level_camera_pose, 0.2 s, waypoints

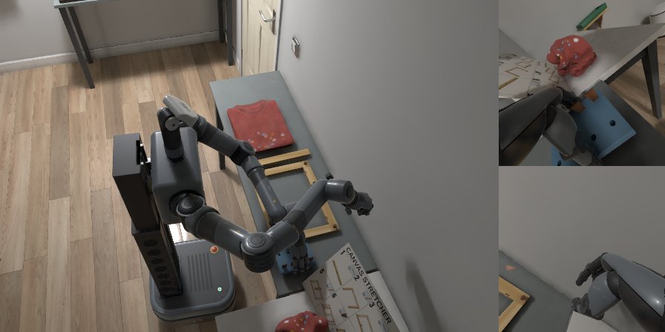R 410 1267 764, 1 100 -1, 97 0 25, 12, tips 17 27 123, 25 67 125, 6 44 75, -13 40 66. L 205 1534 695, 2 100 0, -26 0 96, 96, tips 17 12 122, 28 -100 124, 6 -100 125, -17 -100 121. Base. Camera 1575, 1 79 61, 100 -2 0
R602817441501600499597500525012t500500500i500500500m500500500r500500500 L551883424502600500474500596096t500500500i500500500m500500500r500500500 B500500500

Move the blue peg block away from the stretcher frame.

Rt500501500r500500499 L551886423502600500474501596081t504451502i498529501m500515499r499505501
